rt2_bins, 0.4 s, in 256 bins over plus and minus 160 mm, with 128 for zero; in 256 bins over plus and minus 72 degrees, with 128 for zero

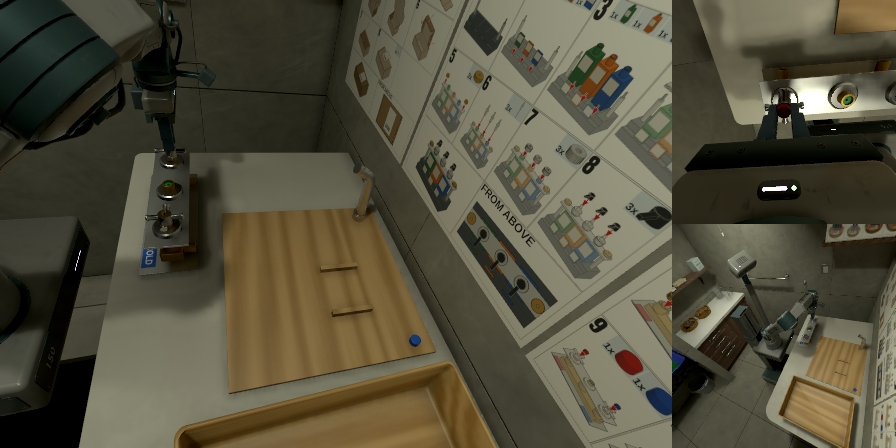R 359 276 1006, 0 0 -100, 0 -100 0, 18. Base. Camera 447 -379 1432, 33 63 -70, 94 -28 19

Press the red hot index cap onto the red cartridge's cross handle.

0 128 128 129 128 128 128 188 128 128 128
